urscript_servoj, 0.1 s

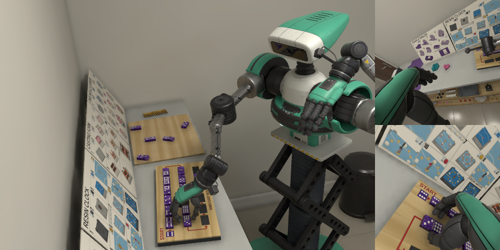R joints 84 -9 -91 44 44 -80 89, 636 55 44, 3 -1 -100, 87 -50 3, 34, tips 14 23 124, 24 72 125, 7 72 126, -10 41 59, -21 39 53. L joints 115 83 -54 119 97 -107 37, 340 332 419, 3 -1 -100, -100 -1 -3, 96, tips 15 12 123, 21 -106 124, 4 -106 125, -13 -107 122, -28 -104 102. Torso joints 289. Base. Camera 1195 1042 992, -46 -76 -46, -84 54 -7
servoj([1.4743, -0.1567, -1.5936, 0.7594, 0.7617, -1.3913, 1.5603]) # right
rq_move(164) # right
set_thumb([0.014, 0.023, 0.124]) # right
set_index([0.024, 0.072, 0.125]) # right
set_middle([0.007, 0.072, 0.126]) # right
set_ring([-0.010, 0.041, 0.059]) # right
set_little([-0.021, 0.039, 0.053]) # right
servoj([2.0069, 1.4572, -0.9389, 2.0828, 1.6955, -1.8625, 0.6439]) # left
rq_move(0) # left
set_thumb([0.015, 0.012, 0.123]) # left
set_index([0.021, -0.106, 0.124]) # left
set_middle([0.004, -0.106, 0.125]) # left
set_ring([-0.013, -0.107, 0.122]) # left
set_little([-0.028, -0.104, 0.102]) # left
set_torso([0.289])
set_base([0.000, 0.000, 0.0000])

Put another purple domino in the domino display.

servoj([1.4999, -0.1166, -1.5735, 0.8294, 0.7684, -1.4324, 1.5596]) # right
rq_move(159) # right
set_thumb([0.015, 0.021, 0.124]) # right
set_middle([0.007, 0.073, 0.125]) # right
set_ring([-0.010, 0.041, 0.063]) # right
set_little([-0.021, 0.039, 0.056]) # right
set_base([0.000, 0.000, -0.0002])
